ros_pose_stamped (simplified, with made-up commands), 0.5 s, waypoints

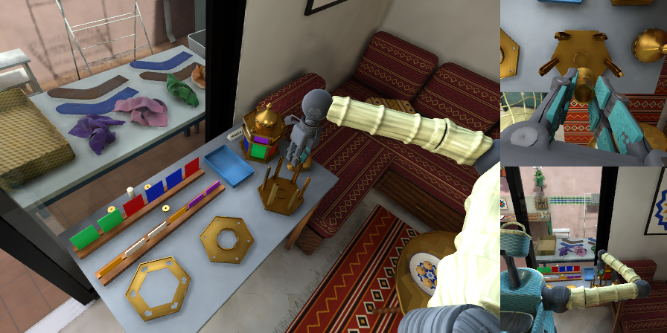R 598 -520 251, 0 -1 -100, -14 -99 1, 26. Base. Camera 278 83 948, 42 -48 -77, -63 -76 13
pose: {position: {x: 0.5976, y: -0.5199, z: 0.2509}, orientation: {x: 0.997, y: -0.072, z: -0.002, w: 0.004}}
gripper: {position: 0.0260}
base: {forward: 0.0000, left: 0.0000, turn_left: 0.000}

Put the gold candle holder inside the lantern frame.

pose: {position: {x: 0.6006, y: -0.5164, z: 0.2407}, orientation: {x: 0.997, y: -0.075, z: -0.003, w: 0.002}}
gripper: {position: 0.0219}
